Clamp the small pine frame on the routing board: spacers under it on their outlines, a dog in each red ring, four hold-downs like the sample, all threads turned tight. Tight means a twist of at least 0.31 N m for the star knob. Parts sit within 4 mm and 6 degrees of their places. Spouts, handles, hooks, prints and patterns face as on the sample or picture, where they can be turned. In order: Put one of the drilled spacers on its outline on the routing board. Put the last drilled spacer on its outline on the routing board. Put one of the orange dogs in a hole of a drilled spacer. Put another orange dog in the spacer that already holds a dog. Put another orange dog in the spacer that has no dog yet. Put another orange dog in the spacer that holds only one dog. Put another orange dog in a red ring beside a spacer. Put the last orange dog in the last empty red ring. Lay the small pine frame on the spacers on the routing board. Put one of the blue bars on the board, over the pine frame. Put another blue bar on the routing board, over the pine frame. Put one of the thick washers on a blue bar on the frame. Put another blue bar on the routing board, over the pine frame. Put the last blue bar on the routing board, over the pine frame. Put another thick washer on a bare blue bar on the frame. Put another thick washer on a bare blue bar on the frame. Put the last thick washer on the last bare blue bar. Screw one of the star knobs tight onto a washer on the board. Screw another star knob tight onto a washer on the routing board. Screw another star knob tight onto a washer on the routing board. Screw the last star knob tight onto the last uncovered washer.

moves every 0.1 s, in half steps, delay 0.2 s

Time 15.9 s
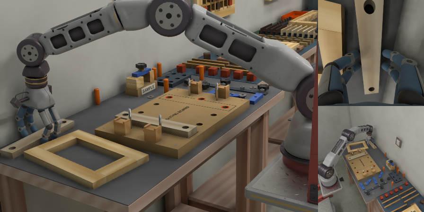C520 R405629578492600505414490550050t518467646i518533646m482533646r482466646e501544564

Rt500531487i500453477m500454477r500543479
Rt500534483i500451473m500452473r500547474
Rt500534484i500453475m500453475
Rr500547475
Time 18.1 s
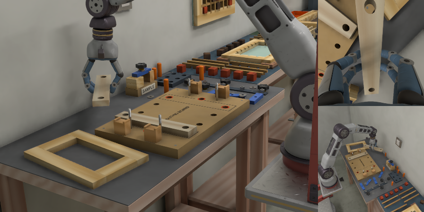C520 R451605610492600499401492488040t518472646i518528646m482528645r482472645e536510576

R610500523498460499500
R610500523500458500500
R610502523500458500500
R609502522500458500500
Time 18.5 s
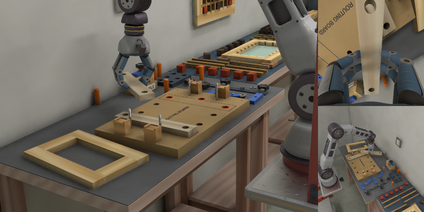C520 R475605616493600496409492459040t518472646i518528646m482528645r482472645e551502576

R610502523500458500500
R610502523500458500500
R610506523500460500500
R604516522498464499500
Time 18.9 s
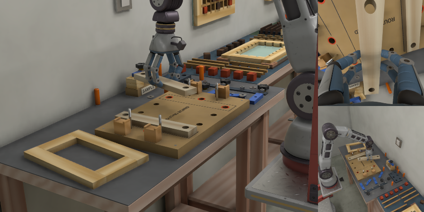C520 R498606620493600494426491434040t518472646i518528646m482528645r482472645e565496574

R584538518498474499500
R559558513500484500500
R530558507
R511544501
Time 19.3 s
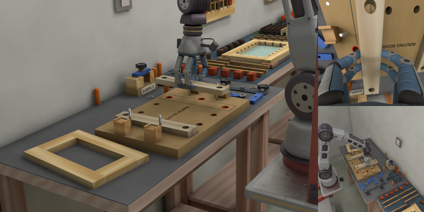C520 R518611624494599491442489419040t518472646i518528646m482528645r482472645e574494573

R500524500
hold
hold
hold
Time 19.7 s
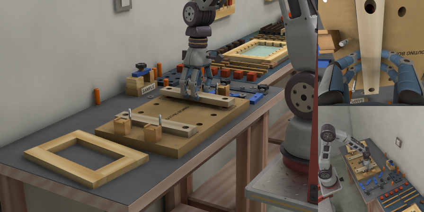C520 R520619625494599491444489418040t518472646i518528646m482528645r482472645e572495577

hold
R500500500501498498500
R500502500502496496500
R500506500
R500510500
R500512500
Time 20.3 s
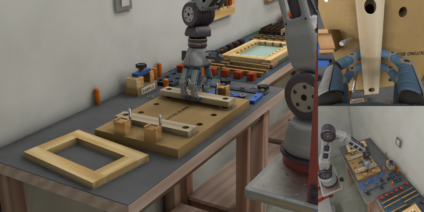C520 R520619625495600492445490417040t518472646i518528646m482528645r482472645e571495577

R500510500
hold
hold
hold
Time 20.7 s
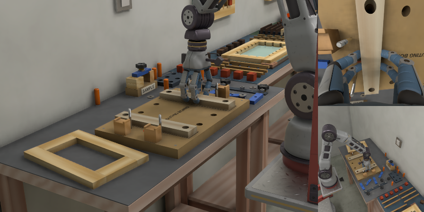C520 R520622625496600492445491417040t518472646i518528646m482528645r482472645e570496578

Rt500518494i500473491m500474491r500526491
R500498500t500499500i500499500m500499500r500501500
Ri500500501m500500501r500500501
Ri500501500m500501500r500500499
Rt500501500r500500499
R500498500t500500499i500500499m500500499
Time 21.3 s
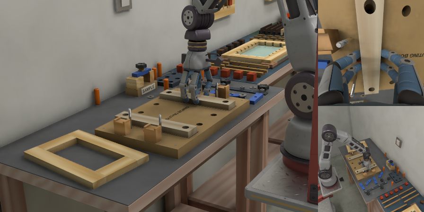C520 R520622625496600492445491417044t518470646i518530647m482530646r482470646e570496578

R500486500t500497499i500502499m500502499r500497500
R500468500t500497500i500503500m500503500
R499444502m500502500
R497428510502500501500m500502501r500499501
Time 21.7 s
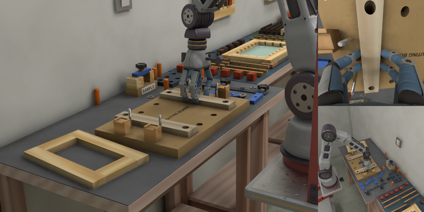C520 R520620625496600492445491417047t518468645i518532646m482531646r482468645e571496577

R488426535505500503500t500499501r500499501
R477438560507500504500
R464464580509502505500i500501500m500501500r500499500
R454488589509502505500
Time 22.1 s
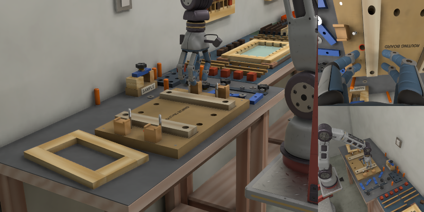C520 R519607628495600494445492417051t518466646i518534646m482534646r482466646e575494572

R447508590510502503500
R445516586510500503500
R443520585509500505500
R444522583509502505500
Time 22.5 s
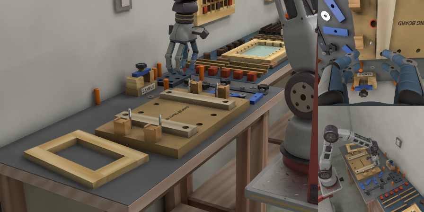C520 R509603648492600501444496417052t518466647i518534646m482535646r482465646e569497581

R447522578509502505500
R452522567
R467520548504500502500
R480520528
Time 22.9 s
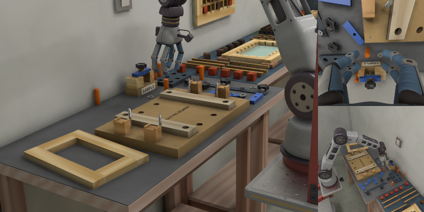C520 R497608665489599506444499417052t518466647i518534646m482535646r482465646e559505594

R492510511
hold
R500498500
hold
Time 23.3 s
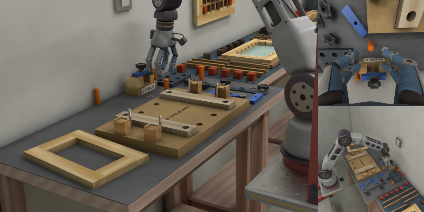C520 R493611670489599507444500417052t518466647i518534646m482535646r482465646e554509600

R500502500t500502500i500499500m500498500r500501500
R500508500t500505500i500495500m500495500r500505500
R500514500t500508500i500492500m500492500r500508500
R500522500t500505500i500489500m500490500r500511500
R500528500t500505500i500496500m500495500r500505500
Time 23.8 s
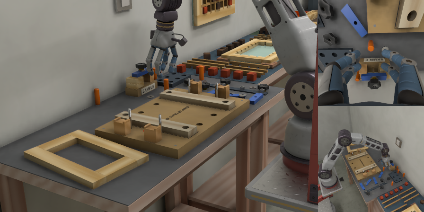C520 R493612671489599507444500417047t518469647i518532646m482532646r482468646e554509600

R501526498t500505500i500496500m500495500r500505500
R500518500t500505499i500494499m500494499r500506499
R500508500t500516494i500477492m500477492r500523492
Rt500501500i500499500m500499500r500501500
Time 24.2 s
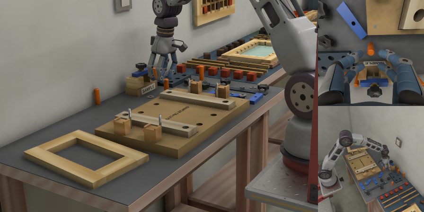C520 R493617670489599507444500417032t518476647i518524646m482524646r482476646e553511601

Rt500496502i500505502
Rt500493503i500510504m500511504r500489504
R500500500t500497501i500505502
Rt500501500i500500501m500500501r500499501
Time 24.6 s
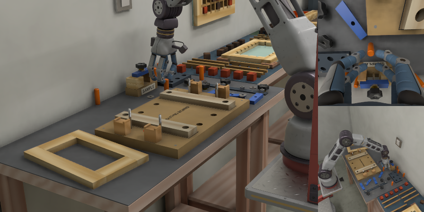C520 R493618670489599507444500417025t518479646i518520646m482519646r482481646e553511602

R500502500t500505500i500495500m500496500r500504500
Rt500509500i500492500m500492500r500508500
R500502500t500506500m500494500r500505500
Rt500506500i500494500m500495500r500505500
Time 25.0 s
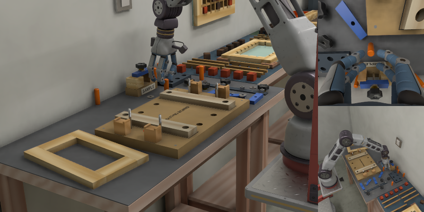C520 R493618670489599507444500417024t518480647i518520647m482520647r482480647e553511602

Rt500502500i500497500m500495500r500505500
Rt500509497i500487495m500489496r500511496
Rt500518491i500473486m500476487r500524487
Rt500526485i500463477m500468479r500532479
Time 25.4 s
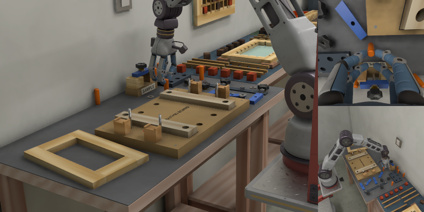C520 R493618670489599507444500417014t518485647i518516648m482513647r482487647e553511602

R500494500i500465479m500475484r500525484
R500486500t500525485i500463477m500474483r500526483
R500474491
R501466478t500525486i500462476
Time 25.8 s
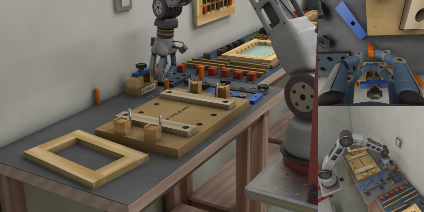C520 R493617670489599507444500417010t518488646i518514646m482505643r482495642e553511602

R504458454
R506454435
R505452419
R506456412
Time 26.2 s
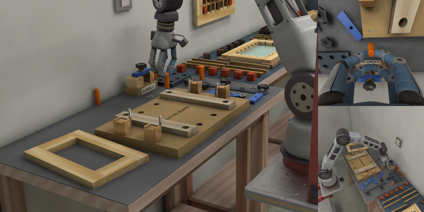C520 R494610664489599507444500417010t518488646i518514646m482505643r482495642e556507597

R507466415
R507482424
R502504449
R501520478
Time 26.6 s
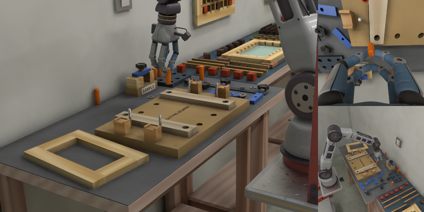C520 R495602648489599508444500417010t518488646i518514646m482505643r482495642e562499583

R499522497
hold
R500502500
hold
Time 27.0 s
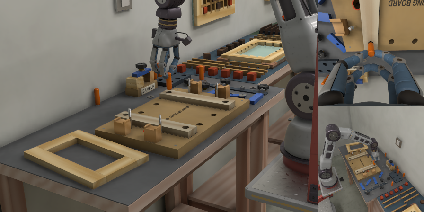C520 R495605642489599507444500417010t518488646i518514646m482505643r482495642e564498580

Ri500461475m500472482r500528482
R501502503t500531481i500455467m500466474r500534475
R501504503499500502500t500532480i500454466m500465473r500535474
R501510503
R499518502t500531480r500534474
R499528502m500466474
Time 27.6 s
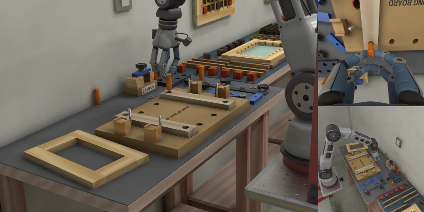C520 R495605642488599507444499417010t518488646i518514646m482505642r482495642e563498581

R500534500
R501538498
R501538498
R500536500i500454465m500465473
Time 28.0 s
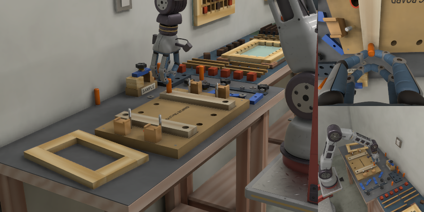C520 R495611642488599507444499417010t518488645i518514646m482505642r482495642e562500582

R500534500
R500522500
hold
hold
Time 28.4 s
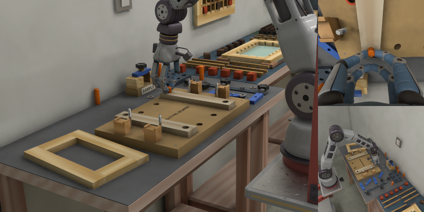C520 R495618642488599507444499417010t518488645i518514646m482504642r482495642e559501585

R502506501t500522488i500467481m500475484r500524484
R502502501t500505498i500491497m500493497r500506497
R500502500502500501500t500499500i500500501m500500501r500500501
Ri500501500m500501500r500500499
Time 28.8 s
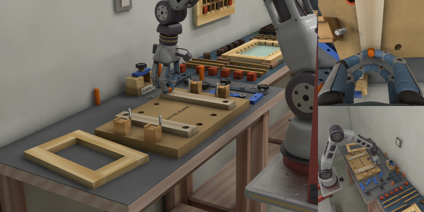C520 R495618642488599507444499417010t518488645i518514646m482505643r482495642e559501585

Rt500500499r500500499
R500500500i500501500m500500499r500500499
R500488500t500497500i500503500m500502500r500498500
R503472504t500492501i500508501m500511502r500490502
R511458522t500491501m500512503r500488503
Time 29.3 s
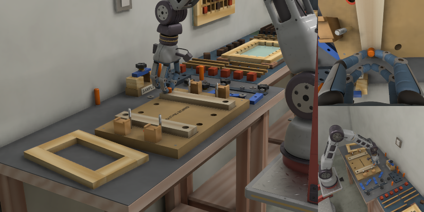C520 R495617642488599507444499417015t518485645i518516646m482507643r482492643e559501585

R523454546t500495501i500504500m500511502r500489503
R535468571t500499500i500501500m500507501r500493502
R542484586t500501500m500504501
R545498594
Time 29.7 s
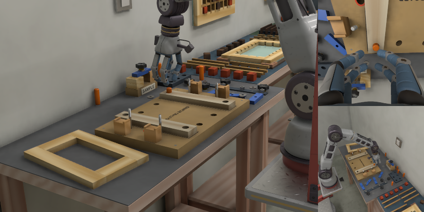C520 R497610647488599508444499417030t518477646i518523647m482518646r482482645e562500584

R545500597501500498500r500499500
R545504597m500501500r500499500
R546502595
R546502595
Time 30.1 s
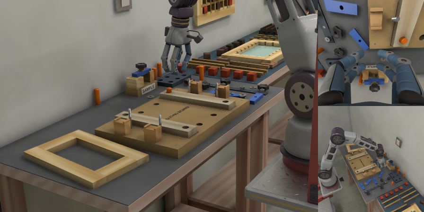C520 R507608666488599507444499417029t518478646i518523647m482522647r482478646e564503593

R546504595
R545504594
R545504594503502499500
R543504589
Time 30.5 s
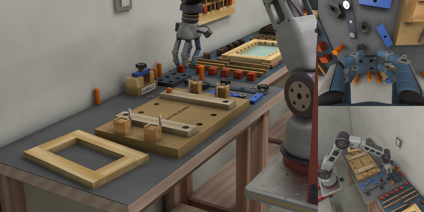C520 R516609686488599507444499417029t518478646i518523647m482522646r482478646e565509605

R538506577501500498500
R526510557
R514514533
R506508514
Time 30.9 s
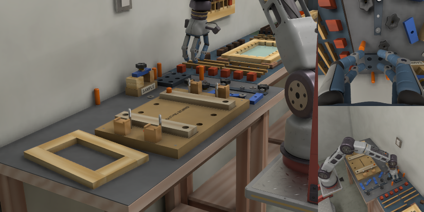C520 R525609704489599507444500417029t518478646i518523647m482522646r482478646e566516617

hold
R500500500
hold
hold
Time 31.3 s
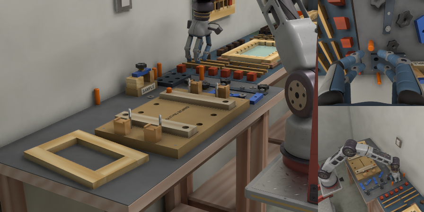C520 R527611709489599508444500417029t518478646i518523647m482522646r482478646e566519621

hold
hold
R498500499
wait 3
R500506500
R502514501
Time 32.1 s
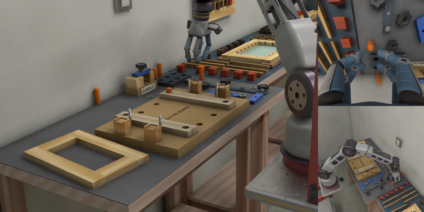C520 R527611709489599508444500417029t518478646i518523647m482522646r482478646e566519620

R502522501
R500526500
R500524500
R500518500
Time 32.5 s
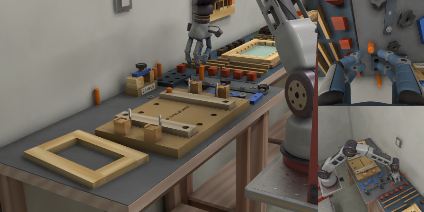C520 R527615709489599508444500417029t518478646i518523647m482522646r482478646e566519621

R500510500
hold
hold
hold
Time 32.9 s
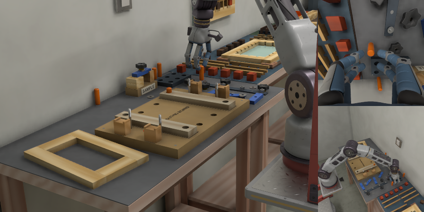C520 R527618709489599508444500417029t518478646i518523647m482522646r482478646e566520622

R500502500t500503500i500497500m500497500r500503500
R500504500t500506500i500493500m500493500r500506500
Rt500509500i500490500m500490500r500509500
Rt500502499i500496499m500497499r500503499
Rt500511496i500484494m500484494r500516494
Rt500520490i500471485m500472485r500528485
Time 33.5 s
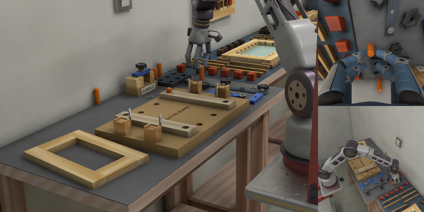C520 R527618709489599508444500417017t518483646i518517647m482517647r482483646e566521622

Rt500527486i500464478m500466479r500534479
R500498500i500465479m500474484r500526484
R501488498r500526484
R501476494i500464478
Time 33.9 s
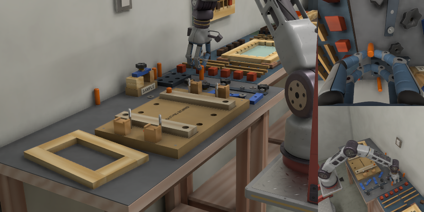C520 R527618709489599508444500417011t518486645i518513645m482505642r482495642e566521622

R507466470m500474484
R511462442
R516460415
R520464399
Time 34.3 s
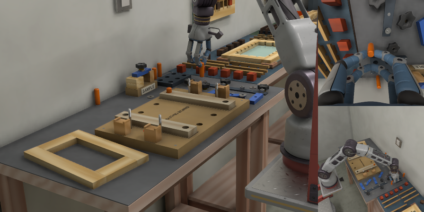C520 R528614706489599508444500417010t518487645i518513645m482505642r482495642e567518619

R522464391
R520468391
R520470391
R522470391
